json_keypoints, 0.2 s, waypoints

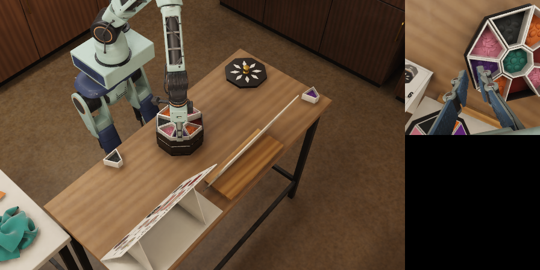R 465 -72 136, 0 0 -100, -71 70 0, 20. Base. Camera 1229 -830 1479, -41 47 -78, 75 66 1
{"arm": {"points": [465.4, -72.5, 255.6, 479.3, -86.3, 135.6, 451.0, -58.1, 135.7]}, "base": [0.0, 0.0, 0.000]}

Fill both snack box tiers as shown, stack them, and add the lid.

{"arm": {"points": [458.2, -79.6, 283.0, 472.5, -93.0, 163.0, 443.4, -65.6, 163.1]}, "base": [0.0, 0.1, 0.000]}
